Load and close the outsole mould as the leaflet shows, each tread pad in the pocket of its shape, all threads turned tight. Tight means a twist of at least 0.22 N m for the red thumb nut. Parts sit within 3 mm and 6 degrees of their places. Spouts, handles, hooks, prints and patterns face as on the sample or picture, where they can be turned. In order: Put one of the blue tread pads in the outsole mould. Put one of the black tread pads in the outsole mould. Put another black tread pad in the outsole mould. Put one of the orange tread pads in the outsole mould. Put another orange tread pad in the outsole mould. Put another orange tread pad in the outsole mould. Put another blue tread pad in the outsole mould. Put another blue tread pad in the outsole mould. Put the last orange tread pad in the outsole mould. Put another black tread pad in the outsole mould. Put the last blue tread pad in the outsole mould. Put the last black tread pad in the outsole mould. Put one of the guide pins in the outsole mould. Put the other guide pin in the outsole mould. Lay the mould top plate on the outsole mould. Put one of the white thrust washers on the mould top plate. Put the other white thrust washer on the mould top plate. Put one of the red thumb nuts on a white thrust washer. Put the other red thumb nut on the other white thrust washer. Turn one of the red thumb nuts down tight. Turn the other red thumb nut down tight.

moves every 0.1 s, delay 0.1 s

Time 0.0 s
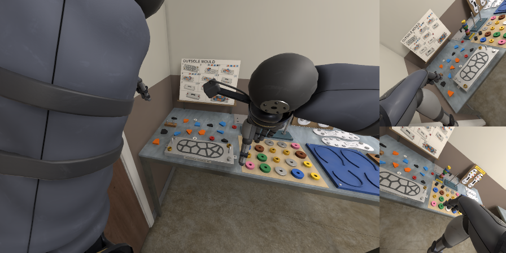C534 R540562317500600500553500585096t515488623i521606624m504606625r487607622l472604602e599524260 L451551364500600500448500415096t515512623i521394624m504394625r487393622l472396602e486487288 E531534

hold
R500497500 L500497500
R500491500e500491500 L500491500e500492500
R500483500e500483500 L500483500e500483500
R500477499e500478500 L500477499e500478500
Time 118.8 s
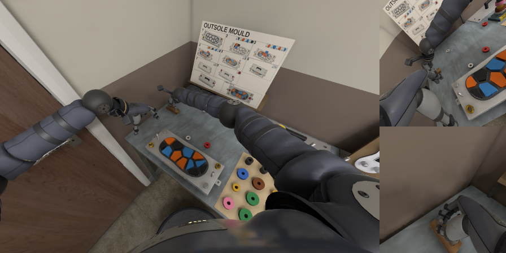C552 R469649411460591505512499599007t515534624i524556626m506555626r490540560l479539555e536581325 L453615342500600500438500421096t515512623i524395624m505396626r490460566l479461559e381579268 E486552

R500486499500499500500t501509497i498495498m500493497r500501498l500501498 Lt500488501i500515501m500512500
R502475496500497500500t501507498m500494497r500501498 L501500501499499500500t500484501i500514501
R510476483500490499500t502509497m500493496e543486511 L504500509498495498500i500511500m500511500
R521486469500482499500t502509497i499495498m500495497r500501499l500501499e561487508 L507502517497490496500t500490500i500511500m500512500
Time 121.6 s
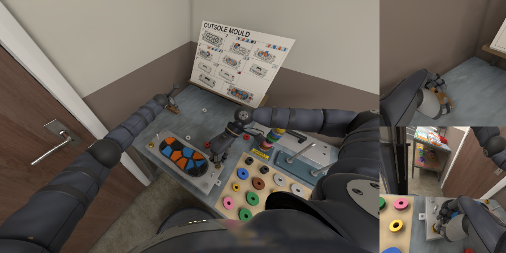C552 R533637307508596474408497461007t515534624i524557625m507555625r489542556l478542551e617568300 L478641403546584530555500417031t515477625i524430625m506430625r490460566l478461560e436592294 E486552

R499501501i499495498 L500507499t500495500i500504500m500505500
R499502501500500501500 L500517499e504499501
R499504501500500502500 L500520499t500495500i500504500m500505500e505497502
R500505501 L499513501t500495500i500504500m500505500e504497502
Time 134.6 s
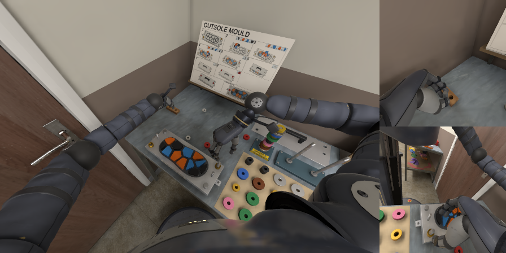C552 R536618309502597474404495473048t514513625i524575625m506575625r490541566l479539560e624561292 L474635392545585527551501414007t516465624i524441625m505444626r490457556l478458551e419591291 E486552

R545473516503530500500t500502500 L479499446498509504500m500507496e451500470
R546483517503531499500 L478501445498509505500t501487496e455499467
R545491517503531499500e511485445 L478501445498508504500t500487496e459498466
R545496517503531499500e507489449 L478501446498508504500e461494465
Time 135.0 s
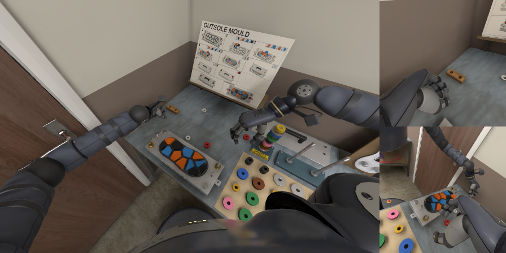C552 R554605316492598480401495515043t515518624i524575625m506575625r490541566l479539560e634550267 L464634369542589521540503408006t516465624i524442625m506445624r490457556l478458551e398592277 E486552

R546499517503531499500 L478502446499509505500e463492463
R546500517503531498500 L479502449499508505500e467491463
R545501516503531497500 L481503454499507504500e473491465
R544500517502531497500 L487507465499506502500i498508497m500506498
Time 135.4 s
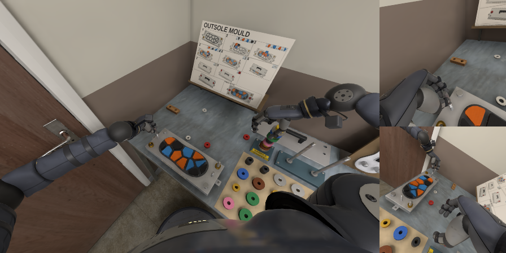C552 R571604322486598488416495553043t515518624i524575625m506575625r490541566l479539560e636546247 L456634349538591516530504405005t516464624i524442625m506445624r490457556l478458551e382589262 E486552

R544500517502530497500 L491510478499504501500i498509496m500502499
R545500518502530497500 L496508490499502501500
R545500518502531497500 Lt502488496i498510496m500499500
R544500518501531497500 L500500500t502490497i498509497m501498501
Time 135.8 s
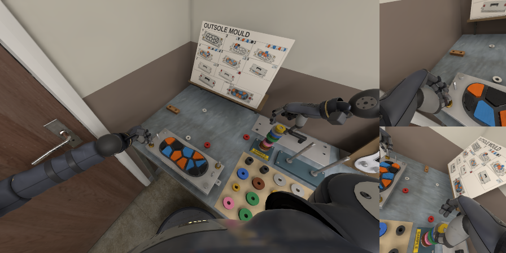C552 R590604330487599497448495585043t515518624i524575625m506575625r490541566l479539560e635540238 L451637335536592512524504403002t514463624i524441625m506449623r490457556l478458551e377588254 E486552

R544501517500531496500e498487502 Lt502492498i498508498m501498502
R543504517500531496500e499491508
R543508518500531496500e501498512 Lt502493498m500498502
R543517519500531496500e503506519 Li498509497
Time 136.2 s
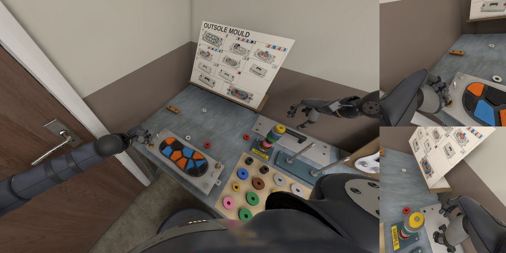C552 R612605339492600504497496600043t515518624i524575625m506575625r490541566l479539560e634535238 L451637335536593512523504403003t515463624i524441626m506449623r490457556l478458551e377588253 E486552

R544525519500531496500e505514522
R541536518499529497500e505518529
R536544516499526497500
R527550512498520498500
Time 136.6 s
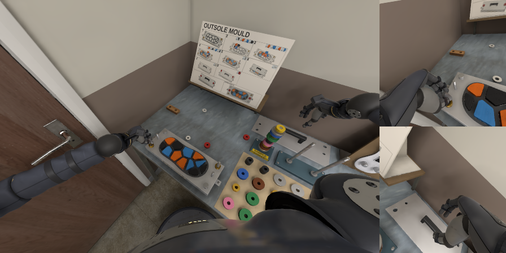C552 R631615346499600505540496591043t515518624i524575625m506575625r490541566l479539560e635539247 L451637335536593512523504403003t515463624i524441626m506448624r490457556l478458551e377588253 E486552

R518550508499514498500
R510543504499508498500
R504532502
R501517500
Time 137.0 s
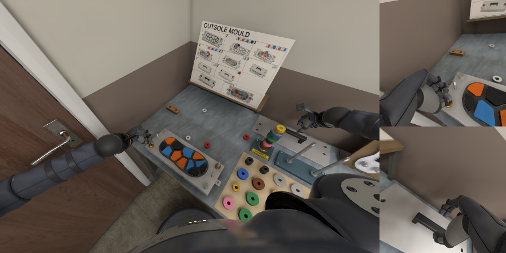C552 R640635350502600503560496580043t515518624i524575625m506575625r490541566l479539560e635546259 L451637335536593512523503403003t515463624i524441626m506448624r490457556l478458551e377588253 E486552

hold
hold
R499500500 Lt503492498m501497502
hold
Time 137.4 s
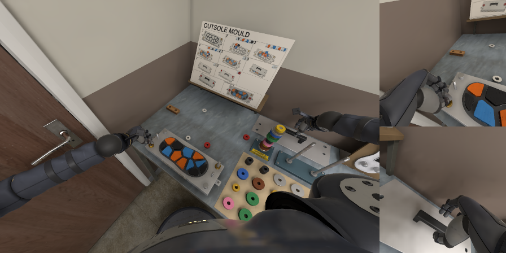C552 R640639350502600503560496580043t515518624i524575625m506575625r490541566l479539560e635548262 L451637335536593512523503403003t515463624i524441626m506448624r490457556l478458551e377588253 E486552

R500502500
R500513500 L500503499500500502500
R500525500 L499506498501500505500
R499525500 L499507499
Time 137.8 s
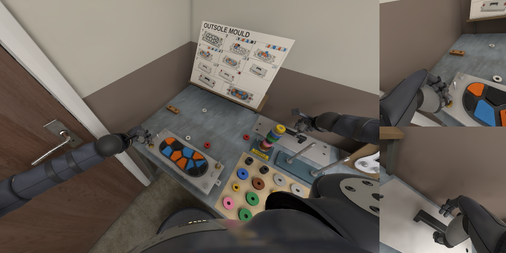C552 R640641350503600503560496580043t515518624i524575625m506575625r490541566l479539560e635548263 L451638335535593512523504403003t515463625i524441626m506448625r490457556l478458551e377588254 E486552

R500517500 L500507499500500502500
R500508499 L500507499
L499508499t502490497m500499500
Lt502489496i498510496m500501499
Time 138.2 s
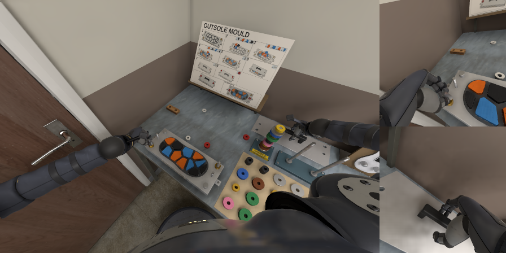C552 R640649350502600503560496580043t515518624i524575625m506575625r490541566l479539560e634551267 L450640335531594513523506403004t516463625i524441626m507446625r490457556l478458551e377589254 E486552

L500505500t503488496m499502499
R500500501
hold
hold
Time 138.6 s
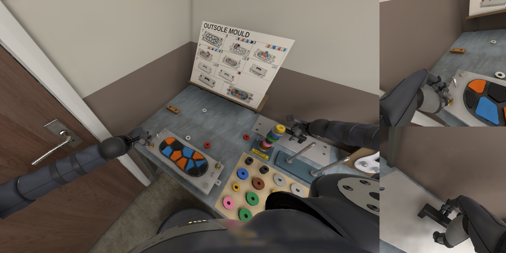C552 R640649350502600503560496580043t515518624i524575625m506575625r490541566l479539560e634551267 L450640335531594513523506403004t515463624i524441625m506446625r490457556l478458551e378590254 E486552

hold
L500501500
L500499500
L500497500
L500495500t502492497i498508497m501499500
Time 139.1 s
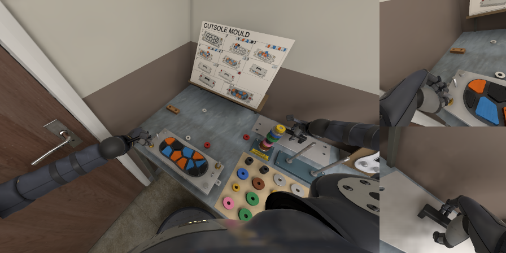C552 R640649350502600503560496580043t515518624i524575625m506575625r490541566l479539560e634551267 L450640335531594512523505403003t515463624i524441625m506447625r490457556l478458551e378589253 E486552

hold
hold
Lt503492498
hold
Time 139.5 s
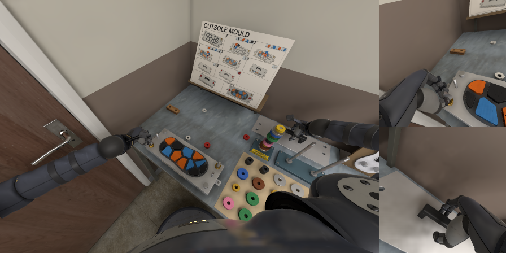C552 R640649350502600503560496580043t515518624i524575625m506575625r490541566l479539560e634551267 L450639335531594512523505403004t515463624i524441625m507446625r490457556l478458551e378589254 E486552

hold
L501499500498500504500
L501499500497500508500
L502499501496500510500
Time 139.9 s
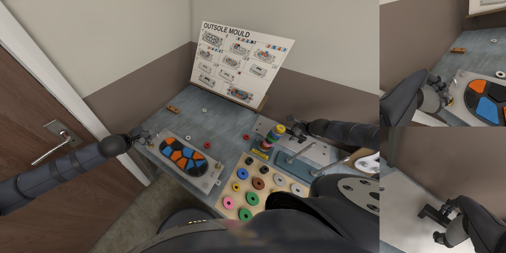C552 R640649350502600503560496580043t515518624i524575625m506575625r490541566l479539560e635551267 L450639335527596511523504403004t516463624i524441625m507446625r490457556l478458551e378589255 E486552

L502499501496500511500
L502498500496500511500e509496520
L501499500496500510500
L501500500497500506500
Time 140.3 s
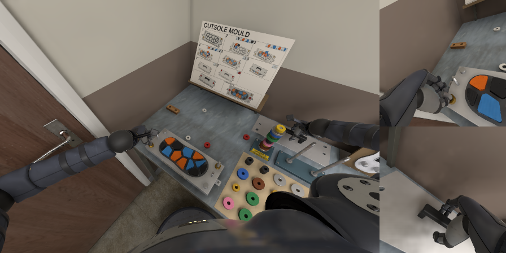C552 R640649350502600503560496580043t515518624i524575625m506575625r490541566l479539560e634551267 L450638335512599505522502403005t516463624i524441625m507446625r490457556l478458551e381588262 E486552

L501500500
hold
hold
L499500500499500501500
